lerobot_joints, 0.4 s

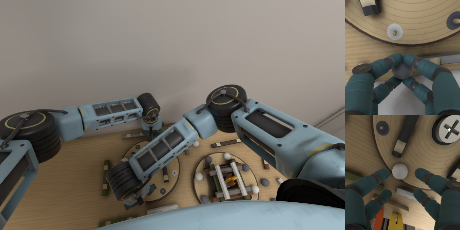R joints 67 -4 -112 103 -118 77 0, 219 85 843, 0 1 -100, 42 -91 0, 35, tips 19 -25 131, 19 25 131, -19 25 131, -19 -25 131. L joints 68 9 -104 71 -111 66 148, 470 6 808, 7 0 -100, 19 98 1, 0, tips 19 8 130, 19 -7 130, -19 -8 130, -19 6 130. Torso joints 775. Base. Camera 123 -13 1462, 54 -11 -84, -19 -98 0
{"right_j1.pos": 66.7, "right_j2.pos": -3.6, "right_j3.pos": -112.4, "right_j4.pos": 103.2, "right_j5.pos": -118.4, "right_j6.pos": 76.6, "right_j7.pos": 0.2, "right_grip.pos": 31, "right_thumb_x.pos": 18.6, "right_thumb_y.pos": -25.4, "right_thumb_z.pos": 130.8, "right_index_x.pos": 18.6, "right_index_y.pos": 25.3, "right_index_z.pos": 130.7, "right_middle_x.pos": -18.6, "right_middle_y.pos": 25.4, "right_middle_z.pos": 130.8, "right_ring_x.pos": -18.6, "right_ring_y.pos": -25.0, "right_ring_z.pos": 131.0, "left_j1.pos": 67.7, "left_j2.pos": 9.4, "left_j3.pos": -103.5, "left_j4.pos": 71.1, "left_j5.pos": -110.8, "left_j6.pos": 65.8, "left_j7.pos": 148.4, "left_grip.pos": 0, "left_thumb_x.pos": 19.0, "left_thumb_y.pos": 7.8, "left_thumb_z.pos": 129.7, "left_index_x.pos": 18.6, "left_index_y.pos": -7.4, "left_index_z.pos": 130.1, "left_middle_x.pos": -18.6, "left_middle_y.pos": -8.5, "left_middle_z.pos": 129.7, "left_ring_x.pos": -18.6, "left_ring_y.pos": 6.4, "left_ring_z.pos": 130.1, "t1.pos": 775.1, "forward.pos": 0.0, "left.pos": 0.0, "turn_left.pos": 0.0}

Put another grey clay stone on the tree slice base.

{"right_j1.pos": 75.0, "right_j2.pos": 14.1, "right_j3.pos": -109.4, "right_j4.pos": 122.8, "right_j5.pos": -115.0, "right_j6.pos": 79.5, "right_j7.pos": 0.1, "right_grip.pos": 31, "right_thumb_x.pos": 18.6, "right_thumb_y.pos": -25.6, "right_thumb_z.pos": 130.9, "right_index_x.pos": 18.6, "right_index_y.pos": 26.1, "right_index_z.pos": 130.6, "right_middle_x.pos": -18.6, "right_middle_y.pos": 26.0, "right_middle_z.pos": 130.6, "right_ring_x.pos": -18.6, "right_ring_y.pos": -24.8, "right_ring_z.pos": 130.9, "left_j1.pos": 74.7, "left_j2.pos": 27.5, "left_j3.pos": -109.8, "left_j4.pos": 102.3, "left_j5.pos": -112.7, "left_j6.pos": 65.4, "left_j7.pos": 129.7, "left_grip.pos": 0, "left_thumb_x.pos": 18.6, "left_thumb_y.pos": 4.4, "left_thumb_z.pos": 128.4, "left_index_x.pos": 18.6, "left_index_y.pos": 2.7, "left_index_z.pos": 125.4, "left_middle_x.pos": -18.6, "left_middle_y.pos": 0.0, "left_middle_z.pos": 126.4, "left_ring_x.pos": -18.6, "left_ring_y.pos": -3.0, "left_ring_z.pos": 125.8, "t1.pos": 776.0, "forward.pos": -0.2, "left.pos": -0.1, "turn_left.pos": 0.0}
